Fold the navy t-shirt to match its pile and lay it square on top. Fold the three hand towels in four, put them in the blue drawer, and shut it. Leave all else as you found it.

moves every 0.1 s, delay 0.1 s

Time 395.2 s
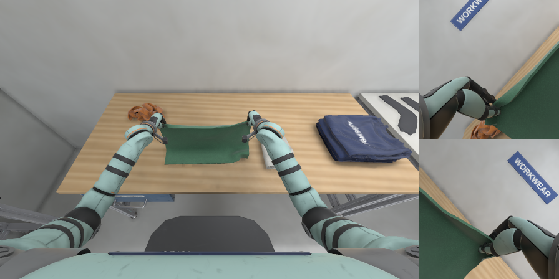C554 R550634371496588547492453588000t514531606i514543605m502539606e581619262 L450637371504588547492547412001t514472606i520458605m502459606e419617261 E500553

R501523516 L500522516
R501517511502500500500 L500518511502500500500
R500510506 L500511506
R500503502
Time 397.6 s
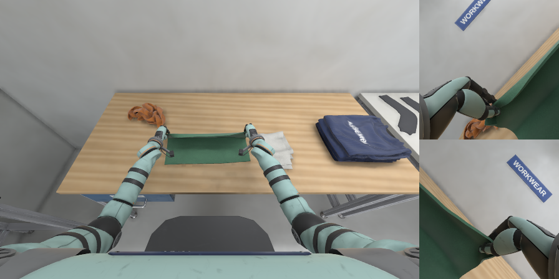C554 R551654372495581558493442581000t514531606i514543605m502539606e573623257 L450656370502581558497558419001t514472606i520458605m502459606e433623255 E500553

R501514480504501500500 L501513480504498500500
R501514480504501500500 L501513481504497500500
R502514481504501501500 L502513481504498500500
R502514481503500500500 L502513481
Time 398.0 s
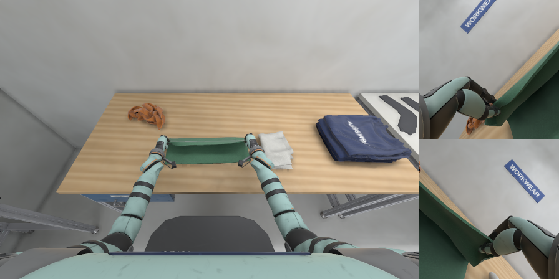C554 R551661364496578563494437577000t514531606i514543605m502539606e567626248 L450663362501577563500563423001t514472606i520458605m502459606e443626246 E500553

R501514481502500500500 L501512481502500500500
R501514481502500500500 L501511482502500500500
R502511484 L501509485502500500500
R501506489501500500500 L501506489
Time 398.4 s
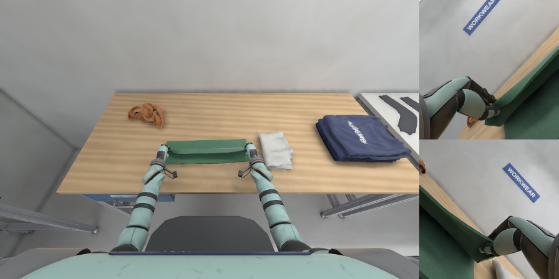C554 R552668356496575566494434575000t514531606i514543605m502539606e562627241 L451669354500575566500566425001t514472606i520458605m502459606e448627239 E500553

R501502494 L500502494
R500500498
hold
hold
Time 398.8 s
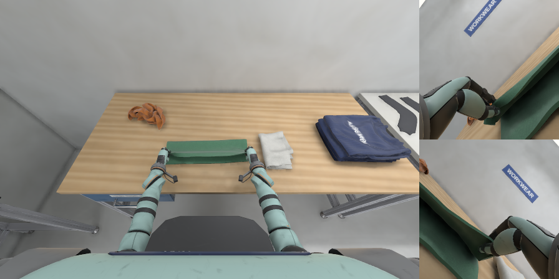C554 R552670353496575567494433574000t514531606i514543605m502539606e560627240 L451671352501574567500567426001t514472606i520458605m502459606e450627238 E500553

hold
R500502498 L500502498
R500506496 L501506496
R500507495 L501507495
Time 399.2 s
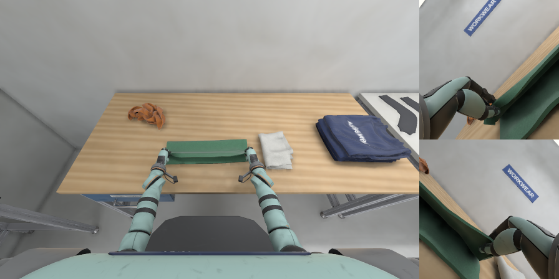C554 R552672353496575567494433574000t514531606i514543605m502539606e560627240 L451672351501575567500567425001t514472606i520458605m502459606e450627238 E500553

R500507495 L500507495e502500500
R500507496e501500500 L500507495
R500506496 L500506495e500500500
R501503497 L501504497e499500500
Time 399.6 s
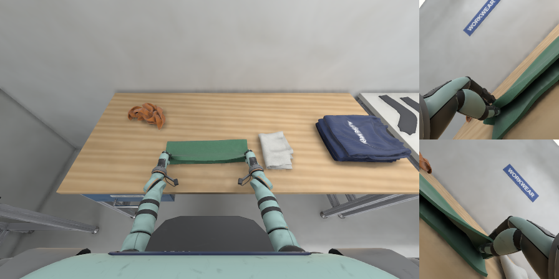C554 R552675351496574567494433574000t514531606i514543605m502539606e559627240 L451675349501574567500567426001t514472606i520458605m502459606e452627238 E500553

hold
R500499499 L500498499
hold
hold
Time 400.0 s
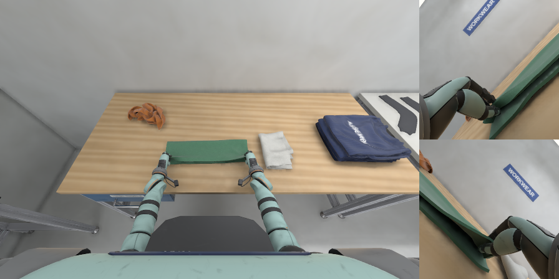C554 R552676351496575566494433574000t514531606i514543605m502539606e559627240 L452676349501575567500567425001t514472606i520458605m502459606e451627237 E500553

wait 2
Rt500513495i503492497m501500498 Lt500486495i497506497m501501498
Rt499499498i503504500m500511500 Lt499498498i498494500m500490499
Rt498489499i502515501m501519500 Lt499508499i499482501m501486499
Rt497488498i501519499m500519500 Lt500510499i500482500m501484499
Rt498488499i501517499m501514500 Lt500511500i499483499m502487500
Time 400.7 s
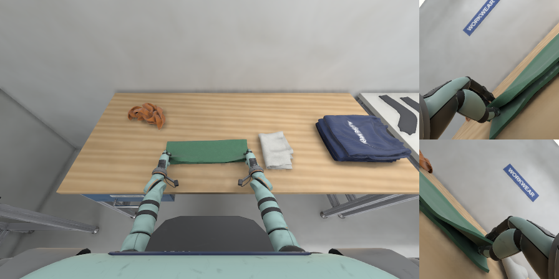C554 R552676351496575566494433574011t514526605i517549607m502551605e559627240 L451676349501575567500567425014t513475605i519449606m502449605e451627237 E500553

Rt499494500i501509499 L500499499t500505500i499494499m501493500
Rt500498500i500503500m501503500
hold
Li500501500
Rt500499500
Lt500502500
R500498499 L500498498
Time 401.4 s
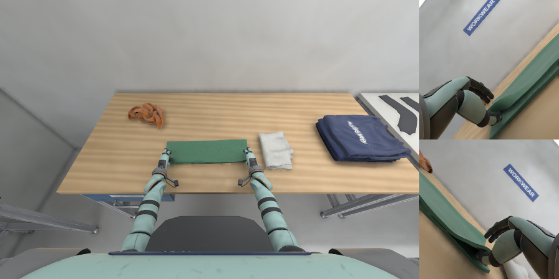C554 R552676351496575566494433574030t513519604i518561605m504561605e559627240 L451676349501574567500567426029t513481605i518439605m504439605e451627237 E500553

R500498498e504500498 Le497500498
Re505500498 L500498498
R500499498 L500499498
R500499498 L500499498
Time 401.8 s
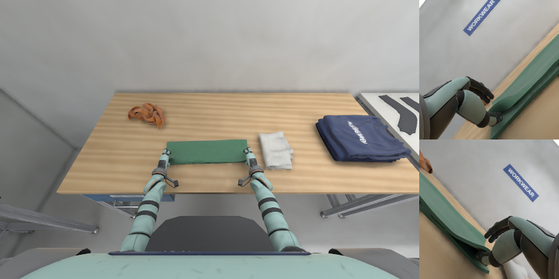C554 R552676350496575567494433574030t513518604i518561605m504561605e561627239 L451676348501574567500567426030t513482604i518439605m504439605e451627237 E500553

R500498498 Le497500498
L500498498
hold
hold
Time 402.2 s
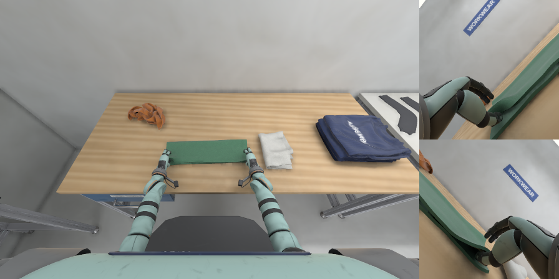C554 R552676350496575566494433574030t513518604i518561605m504561605e561627238 L452676348501575567500567425030t513482604i518439605m504439605e450627236 E500553

hold
R500498491 L499498492
R500497482e506501482 L499498483e496500483
R500494476499499500500 L498495474e493500474
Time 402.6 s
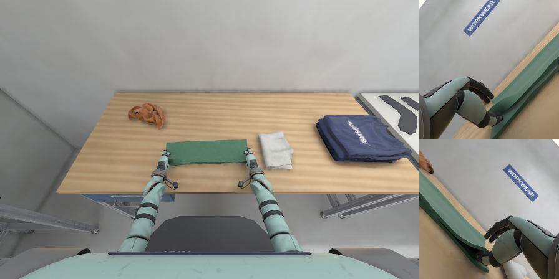C554 R552676347496575566494434575030t513518604i518561605m504561605e561627236 L451676345500575567500567425030t513482604i518439605m504439605e450627234 E500553

R499489474498496500500 L497490470499501500500e491499468
R497482481496491499500 L493482473496502500500t500499500
R493476490492487498500 L490475480494503500500t500499500
R489472495491486498500 L488470486494503500500
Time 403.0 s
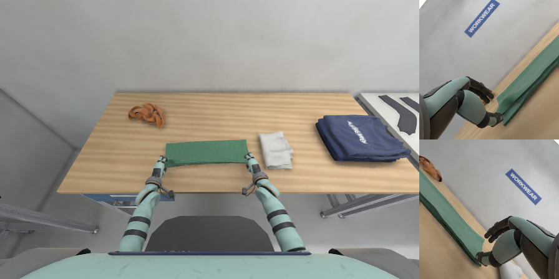C554 R551670339491578562487438577031t513518604i518561605m504561605e569627227 L449670334502577563499563423031t513482604i518439605m504439605e445627222 E500553

R487470497491486498500 L487467490494503500500
R485470499491485498500 L486466493493504501500
R483471500491485498500 L487466496494504500500
R484474501492484496500 L489469498496503500500
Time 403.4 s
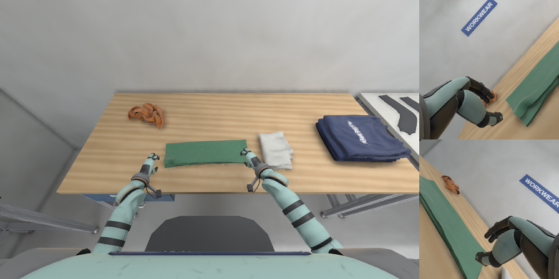C554 R544658336482586547468450580031t513518604i518561605m504561605e590623231 L443656329504584555494555417030t513482604i518439605m504439605e431624215 E500553

R485477502494483495500 L490471499497502500500
R485479504495483495500 L491473500498501500500
R485479505495482494500 L491474501498501500500
R485480506496482494500 L491474501498502500500
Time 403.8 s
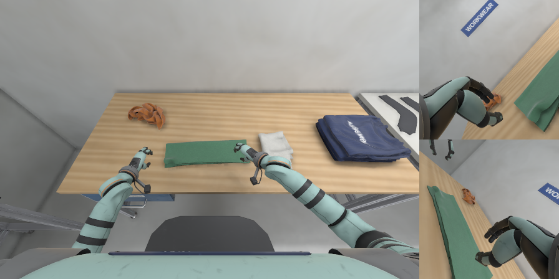C554 R537649337480592535445460573031t513518604i518561605m504561605e605614247 L439644329505586551492551414030t513482604i518439605m504439605e420621215 E500553

R485480507496483494500 L491474501e484494506
R483480508495483494500 L492475501499501501500e487495506
R483481509495483494500 L492476501498501501500e485494508
R484482511496483494500 L492477501498502500500e484493509
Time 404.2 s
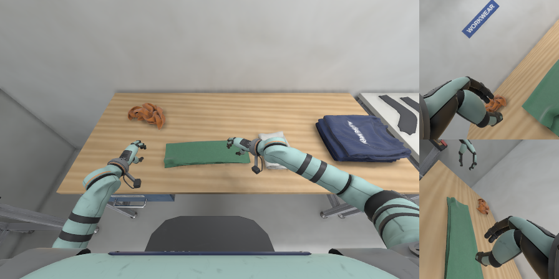C554 R530642339481595523424471558031t513518604i518561605m504561605e612600267 L436634329506587548489549413030t513482604i518439605m504439605e412619218 E500553

R483482512496483494500 L493476502498502500500e484493510
R482482513496483494500 L493477502e484493511
R482483514496483494500 L493478503498501500500e484492512
R482486514495483494500 L494479503e485492513
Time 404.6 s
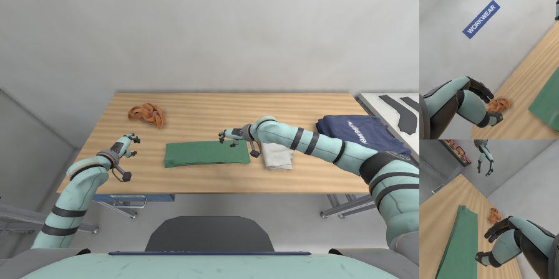C554 R523636343486598513409482538031t513518604i518561605m504561605e609585286 L432624330506589546487546412030t513482604i518439605m504439605e405615222 E500553

R480487515495484494500 L495480504499501500500e486491513
R480489516496484494500 L496481504498502500500e487492514
R481490516496484494500 L497482505498502500500e488492515
R484493513497487496500 L498486504
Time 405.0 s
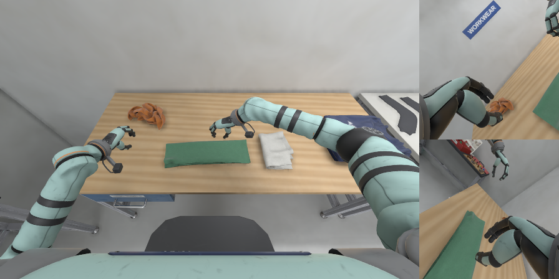C554 R514632350493600504401493515031t513518604i518561605m504561605e596578298 L430616332508590543485543411030t513482604i518439605m504439605e399612227 E500553

R488495509498491497500 L499490503499501500500
R494496504499495498500 L500494501
hold
hold
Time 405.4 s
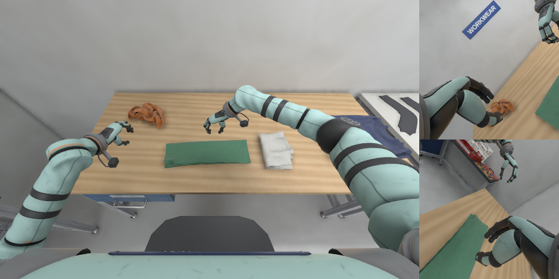C554 R510630354497600500400497503031t513518604i518561605m504561605e585576304 L430613333508591541484542411030t513482604i518439605m504439605e396609231 E500553

hold
hold
hold
R501501499 L500500499
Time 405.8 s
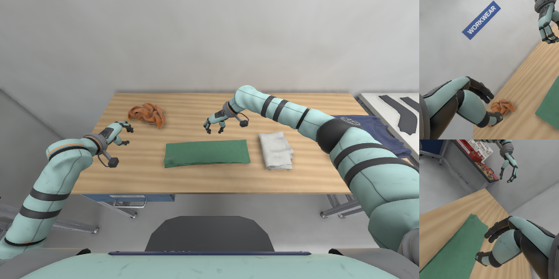C554 R510630354497600500400497503031t513518604i518561605m504561605e585576304 L430613334508591541484542411030t513482604i518439605m504439605e396609231 E500553

R501507499e499514498 L501506499e495503501
R501514499e499526498 L501514499e491508502
R500520499e499533498 L500520499e491515502
R500524499e499534498 L501523499e494517501
